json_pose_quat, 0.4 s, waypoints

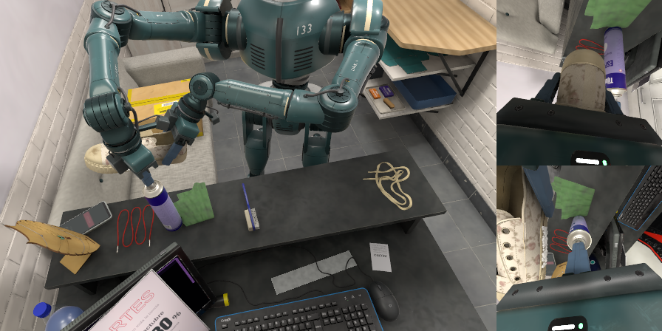R 556 -238 223, 1 0 -100, 50 86 1, 0. L 445 -251 193, 45 -54 -70, 82 57 9, 66. Base. Camera 892 139 785, -58 -21 -79, -23 97 -9
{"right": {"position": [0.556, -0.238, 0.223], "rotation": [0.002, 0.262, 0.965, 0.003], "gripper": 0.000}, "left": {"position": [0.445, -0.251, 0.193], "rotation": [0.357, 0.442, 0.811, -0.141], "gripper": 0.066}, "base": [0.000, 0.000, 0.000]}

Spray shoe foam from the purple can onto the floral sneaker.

{"right": {"position": [0.556, -0.238, 0.227], "rotation": [-0.003, 0.261, 0.965, 0.001]}, "left": {"position": [0.440, -0.242, 0.189], "rotation": [0.358, 0.441, 0.810, -0.143], "gripper": 0.056}}
